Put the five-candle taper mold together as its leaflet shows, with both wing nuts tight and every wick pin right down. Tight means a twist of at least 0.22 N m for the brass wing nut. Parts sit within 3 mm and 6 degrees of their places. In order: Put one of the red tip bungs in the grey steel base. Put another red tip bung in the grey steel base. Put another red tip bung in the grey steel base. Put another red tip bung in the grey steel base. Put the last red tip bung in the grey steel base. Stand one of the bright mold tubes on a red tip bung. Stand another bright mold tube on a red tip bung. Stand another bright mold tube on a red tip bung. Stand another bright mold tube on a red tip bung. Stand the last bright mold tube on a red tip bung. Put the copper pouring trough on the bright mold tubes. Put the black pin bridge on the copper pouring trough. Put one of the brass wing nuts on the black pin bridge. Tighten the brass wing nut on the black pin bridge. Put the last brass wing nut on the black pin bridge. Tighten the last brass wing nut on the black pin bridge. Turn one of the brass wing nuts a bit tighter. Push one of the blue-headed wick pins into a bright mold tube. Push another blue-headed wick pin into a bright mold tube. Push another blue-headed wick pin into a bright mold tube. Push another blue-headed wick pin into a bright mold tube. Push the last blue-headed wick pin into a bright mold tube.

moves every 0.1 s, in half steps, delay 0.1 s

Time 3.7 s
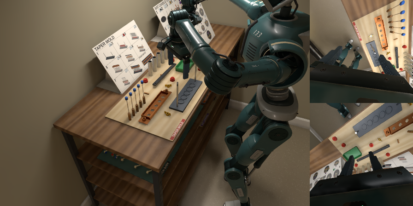C540 R533657559501600500425501434044e586604613 L515641463500600500451500587110e542602398

R459598499498544500500e472544489 L522518405498442498500
R459598499500546502500 L520518405500444500500
R461598499500546502500 L520518405500444500500
R461598499500544502500 L520518409500444500500
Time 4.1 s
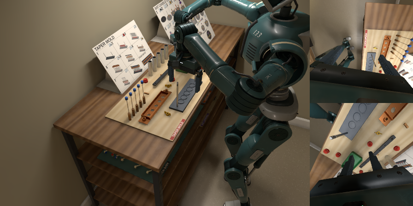C540 R524679558501600500407501463044e579613610 L520645442500600500419500558110e555608382

R459596499500544500500 L517514424498452500500
R461594499500544500500 L514510443498466498500
R467580500500536502500 L507506470500482498500
R476562500500528502500 L502502489
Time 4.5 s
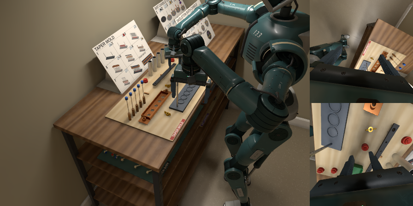C540 R516700558501600500400501495044e573624605 L524648427501600500404501530110e567615372

R486534500500516502500
hold
R498498500
hold
